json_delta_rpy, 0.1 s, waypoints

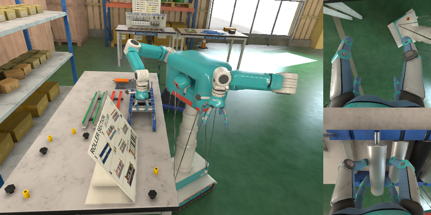R 426 -11 944, 0 0 -100, -96 -27 0, 49, tips 0 -31 123, 31 0 123, 0 32 123, -31 0 123. L 275 420 1066, 0 0 -100, 21 -98 0, 126, tips 0 73 123, 73 0 123, 0 -73 123, -73 0 123. Base. Camera 976 961 1586, -51 -70 -49, -83 56 6

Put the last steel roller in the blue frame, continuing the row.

{"right": {"position": {"x": 0.0, "y": -0.9, "z": -3.2}, "rotation": {"roll": 0.1, "pitch": -0.2, "yaw": 0.0}, "grip": 0.28, "thumb": {"thumb_x": 0.0, "thumb_y": 11.1, "thumb_z": -3.9}, "index": {"index_x": -17.0, "index_y": -2.0, "index_z": -6.0}, "middle": {"middle_x": 1.0, "middle_y": -15.0, "middle_z": -5.0}, "ring": {"ring_x": 17.0, "ring_y": -2.0, "ring_z": -6.0}}, "left": {"position": {"x": -0.5, "y": -0.1, "z": 0.2}, "rotation": {"roll": 0.1, "pitch": 0.0, "yaw": -0.2}}, "base": {"forward": -0.8, "left": 0.0, "turn_left": 0.0}}
